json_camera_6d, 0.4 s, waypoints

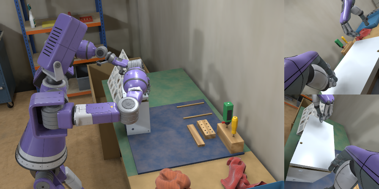R -3 1 1766, 6 92 38, 31 -38 87, 44, tips 15 14 125, 21 71 126, 4 75 125, -13 77 122. L -81 -109 1970, 40 79 46, -86 16 48, 0, tips 15 -47 123, 23 -53 125, 4 -49 125, -12 -51 121. Base. Camera 1999, -6 -87 -49
{"right": {"position": [-0.003, 0.001, 1.766], "rotation": [-0.951, -0.065, 0.304, 0.305, -0.378, 0.874], "gripper": 0.044, "thumb": [0.015, 0.014, 0.125], "index": [0.021, 0.071, 0.126], "middle": [0.004, 0.075, 0.125], "ring": [-0.013, 0.077, 0.122]}, "left": {"position": [-0.081, -0.109, 1.970], "rotation": [-0.308, 0.590, -0.747, -0.863, 0.157, 0.480], "gripper": 0.000, "thumb": [0.015, -0.047, 0.123], "index": [0.023, -0.053, 0.125], "middle": [0.004, -0.049, 0.125], "ring": [-0.012, -0.051, 0.121]}, "base": [0.000, 0.000, 0.000]}

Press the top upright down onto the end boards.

{"right": {"position": [-0.018, -0.009, 1.805], "rotation": [-0.974, -0.049, 0.220, 0.225, -0.273, 0.936], "gripper": 0.029, "thumb": [0.015, 0.021, 0.125], "index": [0.021, 0.062, 0.126], "middle": [0.004, 0.066, 0.125], "ring": [-0.013, 0.069, 0.122]}, "left": {"position": [-0.065, -0.120, 1.988], "rotation": [-0.417, 0.530, -0.738, -0.902, -0.139, 0.410], "gripper": 0.000, "thumb": [0.015, -0.047, 0.122], "index": [0.021, -0.052, 0.125], "middle": [0.004, -0.049, 0.124], "ring": [-0.012, -0.050, 0.121]}, "base": [0.000, 0.000, 0.000]}
